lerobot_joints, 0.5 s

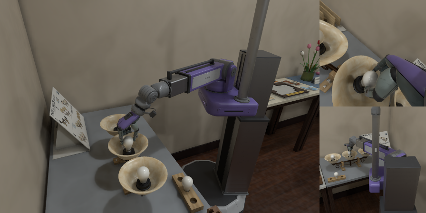R joints -42 89 99 -13 -55 22, 571 452 194, -1 0 -100, 91 41 -1, 20, tips 14 19 122, 16 75 123, 7 32 77, -8 29 70, -16 30 60. Torso joints 703. Base. Camera 447 1177 726, -2 -90 -44, -100 2 1
{"j1.pos": -42.4, "j2.pos": 89.3, "j3.pos": 99.0, "j4.pos": -12.6, "j5.pos": -54.8, "j6.pos": 22.5, "grip.pos": 21, "thumb_x.pos": 14.3, "thumb_y.pos": 19.0, "thumb_z.pos": 121.9, "index_x.pos": 15.9, "index_y.pos": 74.8, "index_z.pos": 123.0, "middle_x.pos": 6.9, "middle_y.pos": 32.4, "middle_z.pos": 77.4, "ring_x.pos": -7.8, "ring_y.pos": 29.0, "ring_z.pos": 69.7, "little_x.pos": -16.4, "little_y.pos": 30.0, "little_z.pos": 60.5, "t1.pos": 703.4, "forward.pos": 0.0, "left.pos": 0.0, "turn_left.pos": 0.0}

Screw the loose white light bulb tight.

{"j1.pos": -50.0, "j2.pos": 89.5, "j3.pos": 178.5, "j4.pos": -36.6, "j5.pos": -87.6, "j6.pos": 87.9, "grip.pos": 4, "thumb_x.pos": 17.3, "thumb_y.pos": 41.5, "thumb_z.pos": 116.4, "index_x.pos": 18.1, "index_y.pos": 52.4, "index_z.pos": 118.9, "middle_x.pos": 6.9, "middle_y.pos": 31.0, "middle_z.pos": 72.2, "ring_x.pos": -7.8, "ring_y.pos": 28.8, "ring_z.pos": 64.5, "little_x.pos": -15.6, "little_y.pos": 30.9, "little_z.pos": 57.4, "t1.pos": 703.5, "forward.pos": 0.0, "left.pos": -0.1, "turn_left.pos": 0.0}
